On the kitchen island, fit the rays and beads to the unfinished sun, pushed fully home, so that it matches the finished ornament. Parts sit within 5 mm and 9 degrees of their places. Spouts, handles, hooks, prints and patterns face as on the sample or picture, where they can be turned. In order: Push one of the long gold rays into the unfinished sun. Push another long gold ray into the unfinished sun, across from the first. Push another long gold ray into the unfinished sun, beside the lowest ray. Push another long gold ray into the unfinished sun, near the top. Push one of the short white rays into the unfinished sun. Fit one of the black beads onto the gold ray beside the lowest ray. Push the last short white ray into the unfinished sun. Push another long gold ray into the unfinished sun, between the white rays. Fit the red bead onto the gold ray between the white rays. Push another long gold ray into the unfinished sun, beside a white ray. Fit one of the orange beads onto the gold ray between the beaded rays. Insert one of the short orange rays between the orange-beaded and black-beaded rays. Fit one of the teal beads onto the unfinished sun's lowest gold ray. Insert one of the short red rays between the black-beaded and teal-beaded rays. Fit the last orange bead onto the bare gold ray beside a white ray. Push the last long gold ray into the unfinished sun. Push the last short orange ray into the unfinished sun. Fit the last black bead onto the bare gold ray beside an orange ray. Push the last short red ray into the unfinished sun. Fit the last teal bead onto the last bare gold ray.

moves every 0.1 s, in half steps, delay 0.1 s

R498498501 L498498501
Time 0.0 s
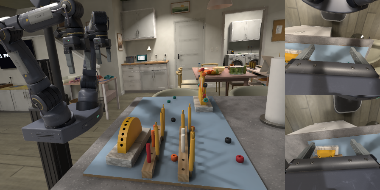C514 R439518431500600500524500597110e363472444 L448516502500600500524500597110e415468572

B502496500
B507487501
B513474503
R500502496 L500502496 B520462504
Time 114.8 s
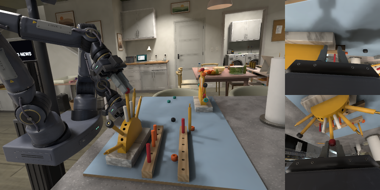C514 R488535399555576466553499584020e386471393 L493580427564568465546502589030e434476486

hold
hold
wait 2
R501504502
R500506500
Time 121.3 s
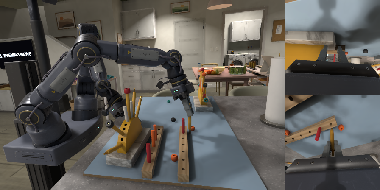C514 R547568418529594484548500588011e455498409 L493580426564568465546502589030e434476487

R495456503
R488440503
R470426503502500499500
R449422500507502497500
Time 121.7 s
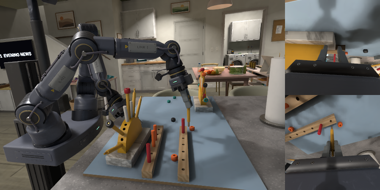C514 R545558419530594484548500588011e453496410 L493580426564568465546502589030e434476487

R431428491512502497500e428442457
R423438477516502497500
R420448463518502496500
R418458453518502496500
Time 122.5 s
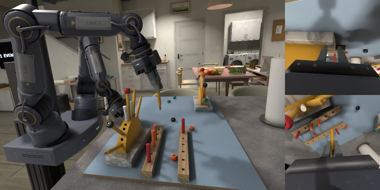C514 R515537406535594502550479584011e418476392 L493580426564568465546502589030e434476487

R425494436516502497500
R423500437516502497500
R425504440514502498500
R427508444513502498500
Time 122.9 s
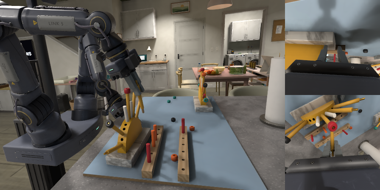C514 R499536391539591514551466579011e398473388 L493580426564568465546502589030e434476487

R434514454508502498500
R444516467
R464518484
R487520500 L499530507
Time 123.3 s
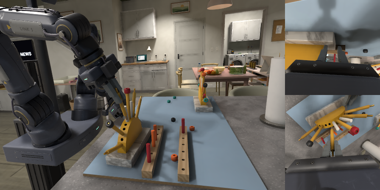C514 R483538381541589519551460576011e386472391 L493580426564568465546502589030e434476487

R500518504
hold
hold
R501500502
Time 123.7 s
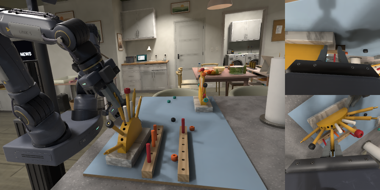C514 R482541382540589519551461576011e385472391 L493580426564568465546502589030e434476487

hold
R501502502
R500504504
R501506506
R503508505
R503510505
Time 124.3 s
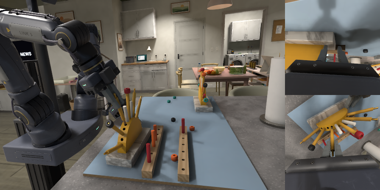C514 R482542382541589519551461576011e385472391 L493580426564568465546502589030e434476487

R503510505
R503510505
R503512507
R502518510
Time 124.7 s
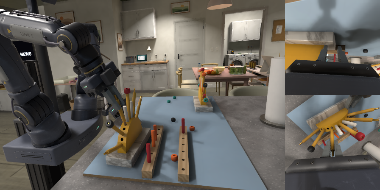C514 R482544383541589519551461576011e386472391 L493580426564568465546502589030e434476487

R502522510
R505526511
R506530513
R507534514
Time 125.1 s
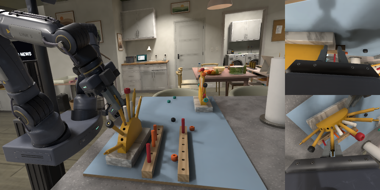C514 R482544383542589518551460576011e385471391 L493580427564568465546502589030e434476486

R508538516
R509540518
R506538517
R507538519
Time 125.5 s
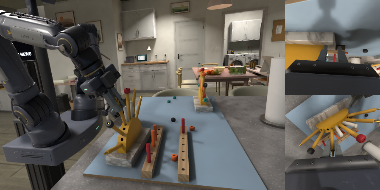C514 R483546384542589518551461576011e386472391 L493580427564568465546502589030e434476486

R506538517
R509538518
R509540518
R509538518
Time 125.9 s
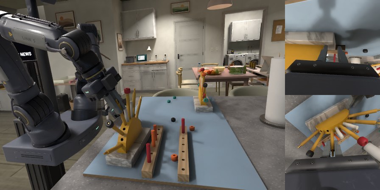C514 R483548385542589518551461576011e386472391 L493580427564568465546502589030e434476487

R506538517
R507540519
R505502502501500502500
R504502503
R504502503
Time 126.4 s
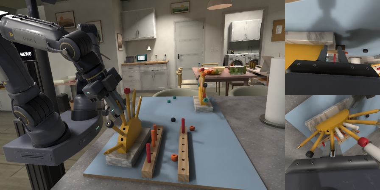C514 R483548385541589518551461576011e387472391 L493580426564568465546502589030e434476487

hold
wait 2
R501498502503498501500
R500496500
hold
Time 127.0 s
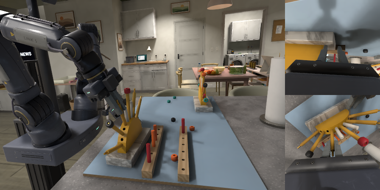C514 R483548385541589519551461577011e387472391 L493580426564568465546502589030e434476487

R498494501500500500500
hold
hold
R499500503
hold
hold
hold
R501500502500500500500
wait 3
R501500502500500500518
R500498500
R500496500
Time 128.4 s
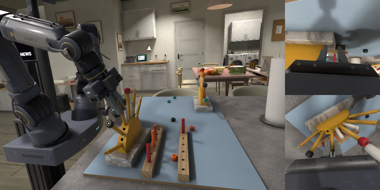C514 R483548385541589518551461577011e387472391 L493580426564568465546502589030e434476487

hold
hold
R500498500501500502500
hold
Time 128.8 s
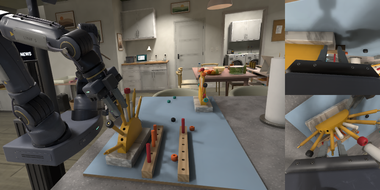C514 R483548385541589519551461577029e387472391 L493580426564568465546502589030e434476487

hold
hold
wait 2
R499492498
R495478494
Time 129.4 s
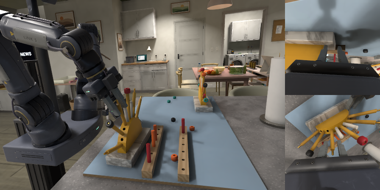C514 R483547384540590519551461576029e387472391 L493580426564568465546502589030e434476487

R504476489
R521488488498498501500
R541512485494492507500
R558534477490488511500
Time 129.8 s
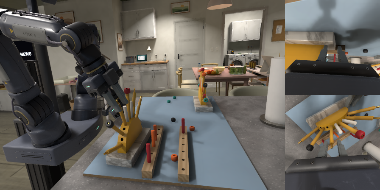C514 R484544382540590519551461577029e388472390 L493580427564568465546502589030e434476487

R567548468489484514500
R569556463486482518500
R568562461484480518500
R567566464484480518500
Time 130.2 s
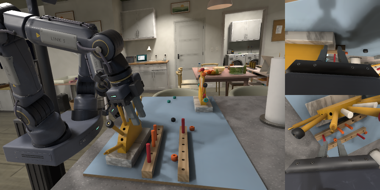C514 R499555374526596514544475586029e408477383 L493580426564568465546502589030e434476487

R564568472486482518500
R565570482486482518500
R561568502486482518500
R555566523485482516500
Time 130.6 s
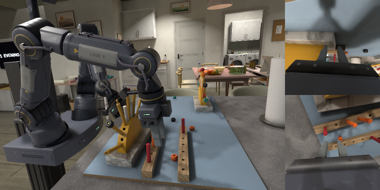C514 R513569369510599508534489594029e431489380 L493580426564568465546502589030e434476487

R544556532488484512500
R530544535491488509500
R518532529494494505500
R509524518
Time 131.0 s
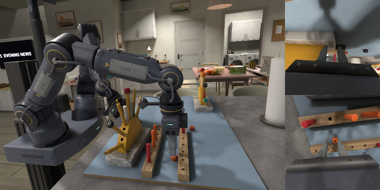C514 R522581375500600500524500597029e446499384 L493580426564568465546502589030e434476487

R503516505500500500500
hold
R498500501
hold
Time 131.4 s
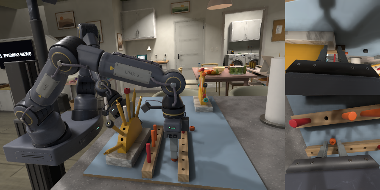C514 R523584376500600500524500597029e449501386 L493580426564568465546502589030e434476487

hold
R500506500
R499520503
R499526503
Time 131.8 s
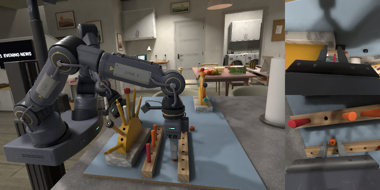C514 R523585377500600500524500597029e449501386 L493580426564568465546502589030e434476487

R498520501
R498510501
hold
hold
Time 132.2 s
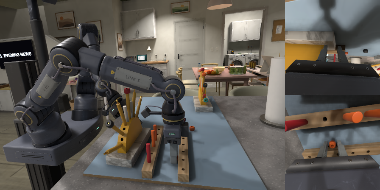C514 R522589377500600500524500597029e450503385 L493580426564568465546502589030e434476487

R500500500500500500471
hold
hold
hold
hold
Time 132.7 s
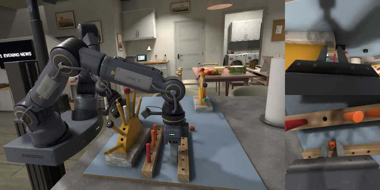C514 R522589377500600500524500597021e450503385 L493580426564568465546502589030e434476487

R498488501
R496474502
R486458502503504501500
R470446501507512501500
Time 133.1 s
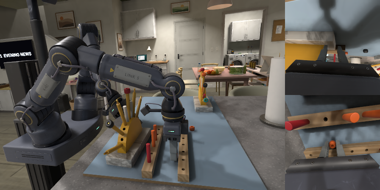C514 R522585377500600500524500597021e449502385 L493580426564568465546502589030e434476487

R458436500512522501500
R454428497514530502500
R454424497517532503500
R456424496517532503500
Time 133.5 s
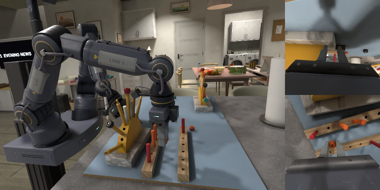C514 R513571376500600509541492591021e440494384 L493580426564568465546502589030e434476487

R458422496517532503500
R458420496517534503500
R454422497517534503500
R453426498517532503500
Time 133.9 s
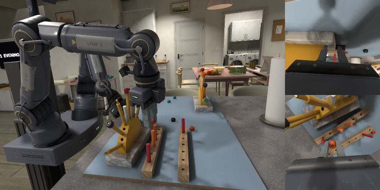C514 R504554375502598521562482576021e429486382 L493580426564568465546502589030e434476487

R446428499517532503500
R444434503517532503500
R439438507517532503500
R437448512517530503500
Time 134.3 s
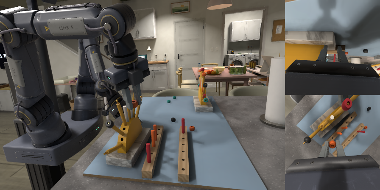C514 R494541375507595531577475559021e416480383 L493580426564568465546502589030e434476487

R442462514512524503500
R450480517507514501500
R469500515504506500500
R488514512
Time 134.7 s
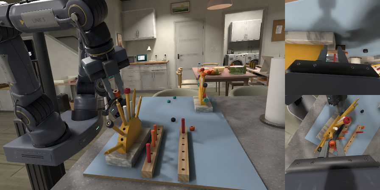C514 R481533379512592538586471541021e403475386 L493580426564568465546502589030e434476487

R500516509
hold
hold
hold
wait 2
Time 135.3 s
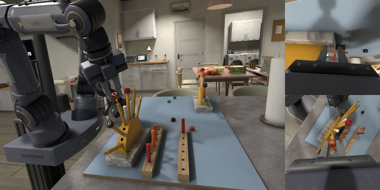C514 R480535380512591539587471541021e401474386 L493580426564568465546502589030e434476487

R503500501
hold
R503500501
hold
R501500502
hold
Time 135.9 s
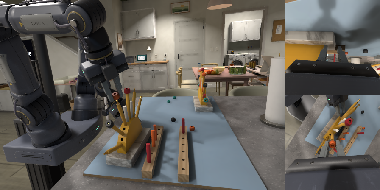C514 R480535380512591539587471541021e401474386 L493580426564568465546502589030e434476487

R500504504
R500506504
R500508504
R500508504
R502508504
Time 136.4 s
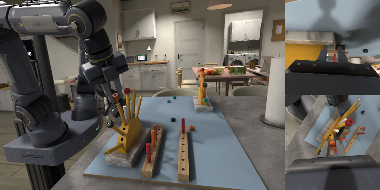C514 R480536381512591539587471541021e401474386 L493580426564568465546502589030e434476487

R503508505
R503512507
R502514508
R502516508
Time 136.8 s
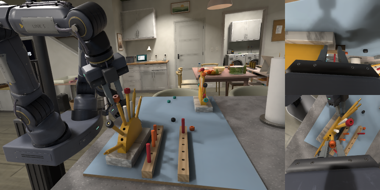C514 R481537381513591539587471541021e401474386 L493580426564568465546502589030e434476487

R502516508
R504516509
R504514509
R503512507
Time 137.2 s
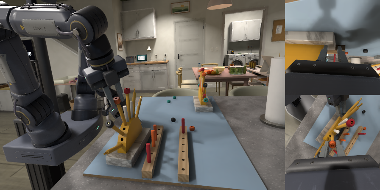C514 R481539382513591539587471540021e401474386 L493580426564568465546502589030e434476487

hold
hold
hold
R503508505
R502514508
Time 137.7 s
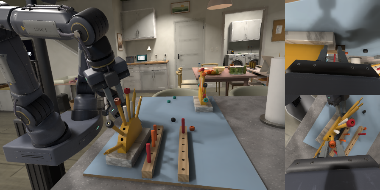C514 R481540382513591539587471541021e401474386 L493580426564568465546502589030e434476487

R502516510
R503520512
R503524512
R504526513
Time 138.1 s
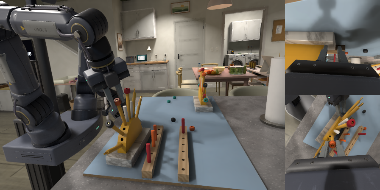C514 R481540382513591538587470540021e401474386 L493580426564568465546502589030e434476487

R505530515
R506532517
R504500503501500502500
hold
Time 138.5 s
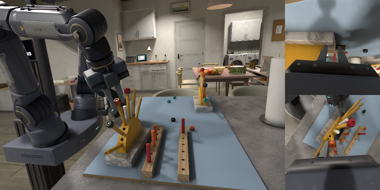C514 R481540382514591538586470540021e401474386 L493580427564568465546502589030e434476486

hold
hold
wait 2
R500504504499498503500
R500506504
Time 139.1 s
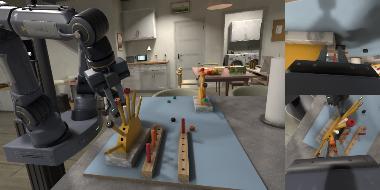C514 R481540382513591539587471540021e401474386 L493580426564568465546502589030e434476487

R500506504501500502500
hold
hold
R500504504500500500510
R500502504500500500504
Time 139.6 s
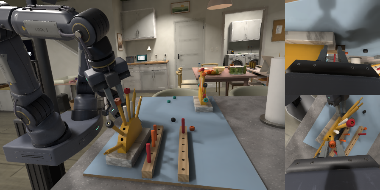C514 R481540382512591539587471540021e402474386 L493580426564568465546502589030e434476487

hold
R500500500
R500498500
R499496498
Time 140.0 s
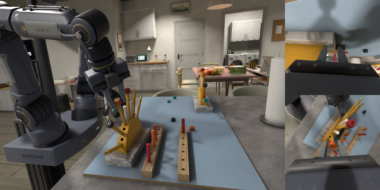C514 R481541383512591539587471540031e401474386 L493580426564568465546502589030e434476487

R500486496
R498476490
R496468487
R498464487
